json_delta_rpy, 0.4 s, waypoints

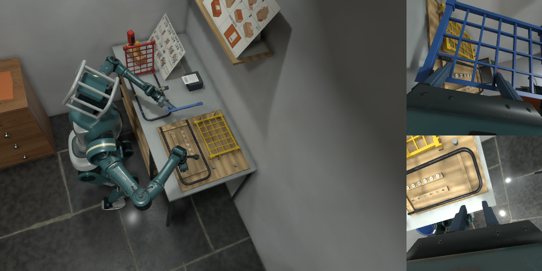R 449 -306 246, 17 1 -98, 4 -100 0, 36. L 512 151 154, 68 -70 -21, -28 -51 81, 99. Base. Camera 153 -960 1854, 25 45 -86, 95 -26 14

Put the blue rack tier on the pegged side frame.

{"right": {"position": {"x": -0.1, "y": 0.0, "z": 0.1}}, "left": {"position": {"x": -119.3, "y": 91.5, "z": 20.3}, "rotation": {"roll": -18.6, "pitch": 11.4, "yaw": -2.0}, "grip": 0.81}, "base": {"forward": 0.1, "left": 0.0, "turn_left": 0.0}}
